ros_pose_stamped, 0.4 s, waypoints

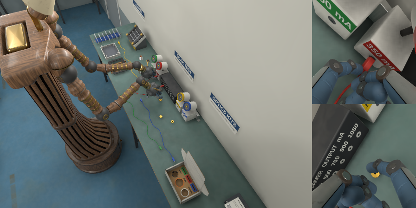R 748 -218 86, 58 -15 -80, -77 20 -60, 0, tips 0 19 151, 20 0 179, 0 -24 109, -20 0 179. L 806 51 46, 60 0 -80, 80 0 60, 0, tips 0 -19 150, 11 -5 174, 0 24 109, -11 -6 175. Base. Camera 187 -1378 1688, 24 54 -80, 91 -42 -2
right_pose: {position: {x: 0.7484, y: -0.2180, z: 0.0858}, orientation: {x: -0.581, y: 0.750, z: -0.249, w: 0.195}}
right_gripper: {position: 0.0000}
right_thumb: {thumb_x: 0.0000, thumb_y: 0.0189, thumb_z: 0.1508}
right_index: {index_x: 0.0200, index_y: -0.0001, index_z: 0.1786}
right_middle: {middle_x: 0.0000, middle_y: -0.0243, middle_z: 0.1090}
right_ring: {ring_x: -0.0200, ring_y: 0.0003, ring_z: 0.1788}
left_pose: {position: {x: 0.8064, y: 0.0515, z: 0.0460}, orientation: {x: 0.670, y: 0.673, z: 0.224, w: 0.221}}
left_gripper: {position: 0.0000}
left_thumb: {thumb_x: 0.0000, thumb_y: -0.0189, thumb_z: 0.1504}
left_index: {index_x: 0.0108, index_y: -0.0053, index_z: 0.1740}
left_middle: {middle_x: 0.0000, middle_y: 0.0244, middle_z: 0.1089}
left_ring: {ring_x: -0.0106, ring_y: -0.0055, ring_z: 0.1748}
base: {forward: 0.0000, left: 0.0000, turn_left: 0.000}

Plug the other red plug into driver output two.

right_pose: {position: {x: 0.7492, y: -0.2181, z: 0.0853}, orientation: {x: -0.581, y: 0.750, z: -0.248, w: 0.194}}
right_thumb: {thumb_x: 0.0000, thumb_y: 0.0245, thumb_z: 0.1438}
right_index: {index_x: 0.0199, index_y: -0.0002, index_z: 0.1786}
right_middle: {middle_x: 0.0000, middle_y: -0.0257, middle_z: 0.1134}
right_ring: {ring_x: -0.0199, ring_y: 0.0004, ring_z: 0.1788}
left_pose: {position: {x: 0.8222, y: 0.0525, z: 0.0487}, orientation: {x: 0.669, y: 0.672, z: 0.225, w: 0.223}}
left_thumb: {thumb_x: 0.0000, thumb_y: -0.0244, thumb_z: 0.1437}
left_index: {index_x: -0.0050, index_y: 0.0000, index_z: 0.1635}
left_middle: {middle_x: 0.0000, middle_y: 0.0256, middle_z: 0.1129}
left_ring: {ring_x: 0.0054, ring_y: 0.0011, ring_z: 0.1646}
base: {forward: -0.0002, left: 0.0000, turn_left: 0.000}
